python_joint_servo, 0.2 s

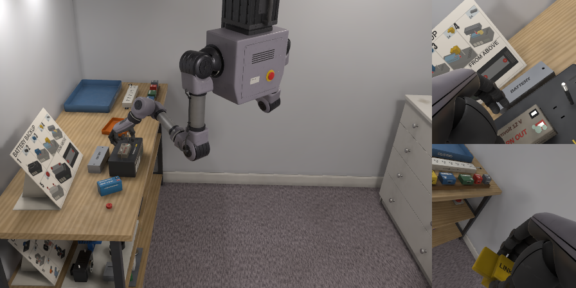R joints 10 17 126 6 -100 20, 470 -350 282, -1 0 -100, 97 -26 -1, 28, tips 15 25 124, 22 68 125, 5 68 125, -12 43 56, -28 40 51. L joints -7 1 115 -26 -82 45, 403 349 143, -1 0 -100, -68 -74 0, 60, tips 15 -9 124, 24 -85 126, 5 -85 125, -11 -40 67, -27 -37 60. Torso joints 789. Base. Camera -1093 1164 1099, 63 -59 -50, -67 -75 4
right.servo_j([0.169, 0.290, 2.198, 0.107, -1.745, 0.354])
right.gripper.move(0.028)
right.move_thumb(0.015, 0.025, 0.124)
right.move_index(0.022, 0.068, 0.125)
right.move_middle(0.005, 0.068, 0.125)
right.move_ring(-0.012, 0.043, 0.056)
right.move_little(-0.028, 0.040, 0.051)
left.servo_j([-0.124, 0.014, 2.009, -0.450, -1.437, 0.789])
left.gripper.move(0.060)
left.move_thumb(0.015, -0.009, 0.124)
left.move_index(0.024, -0.085, 0.126)
left.move_middle(0.005, -0.085, 0.125)
left.move_ring(-0.011, -0.040, 0.067)
left.move_little(-0.027, -0.037, 0.060)
torso.move(0.789)
base.move(0.000, 0.000, 0.000)

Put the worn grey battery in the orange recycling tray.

right.gripper.move(0.013)
right.move_thumb(0.019, 0.057, 0.112)
right.move_index(0.021, 0.050, 0.120)
right.move_middle(0.005, 0.052, 0.119)
right.move_ring(-0.012, 0.042, 0.056)
right.move_little(-0.027, 0.040, 0.051)
left.servo_j([-0.143, 0.014, 1.951, -0.456, -1.367, 0.823])
left.move_thumb(0.015, -0.010, 0.124)
left.move_index(0.024, -0.084, 0.126)
left.move_ring(-0.011, -0.040, 0.066)
